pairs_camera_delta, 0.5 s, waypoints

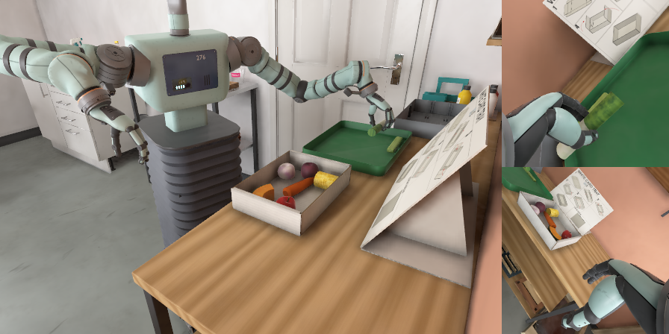R -265 -27 689, 5 89 45, 89 17 -43, 65, tips 13 0 105, 18 77 106, 4 78 105. L 446 -142 1093, 5 89 45, -79 -25 56, 20, tips 13 -27 104, 18 -59 105, 4 -61 105. Base. Camera 1315, -4 -89 -45

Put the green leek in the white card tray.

R: position x=+0 y=+0 z=+0 rotation rx=+0.1 ry=+0.0 rz=+0.0 grip=+1 thumb thumb_x=+0 thumb_y=+0 thumb_z=+0 index index_x=+0 index_y=+0 index_z=+0 middle middle_x=-1 middle_y=+0 middle_z=+1 | L: position x=-101 y=+16 z=-114 rotation rx=+5.4 ry=+8.8 rz=+8.0 grip=-15 thumb thumb_x=+1 thumb_y=-9 thumb_z=-3 index index_x=+0 index_y=+7 index_z=-2 middle middle_x=+0 middle_y=+1 middle_z=-1 | base forward=+0 left=+0 turn_left=+0.0
